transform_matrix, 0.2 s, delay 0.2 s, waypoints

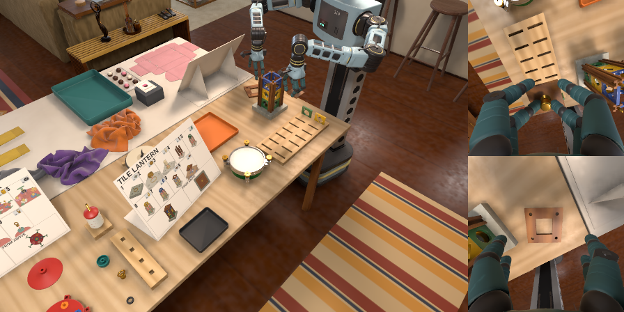R 465 -157 137, -1 -1 -100, -27 -96 1, 112, tips 19 -66 131, 19 66 131, -19 66 131, -19 -66 131. L 540 247 275, 0 -1 -100, -6 -100 1, 33, tips 19 25 131, 19 -25 131, -19 -14 129, -19 14 129. Base. Camera 1403 1185 1157, -35 -60 -72, -86 51 -1
right matrix: 0.962 -0.274 -0.009 0.465 -0.274 -0.962 -0.007 -0.157 -0.006 0.010 -1.000 0.137; gripper: 0.112; thumb: 0.019 -0.066 0.131; index: 0.019 0.066 0.131; middle: -0.019 0.066 0.131; ring: -0.019 -0.066 0.131
left matrix: 0.998 -0.057 -0.002 0.540 -0.057 -0.998 -0.006 0.247 -0.002 0.006 -1.000 0.275; gripper: 0.033; thumb: 0.019 0.025 0.131; index: 0.019 -0.025 0.131; middle: -0.019 -0.014 0.129; ring: -0.019 0.014 0.129
base: 0.000 0.000 0.000

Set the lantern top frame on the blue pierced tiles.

right matrix: 0.962 -0.274 0.004 0.469 -0.274 -0.962 -0.002 -0.153 0.004 0.001 -1.000 0.111; thumb: 0.019 -0.066 0.132; index: 0.019 0.066 0.132; middle: -0.019 0.067 0.132
left matrix: 0.998 -0.056 -0.002 0.550 -0.056 -0.998 0.003 0.292 -0.002 -0.003 -1.000 0.274; gripper: 0.034; middle: -0.019 0.002 0.121; ring: -0.019 -0.002 0.121
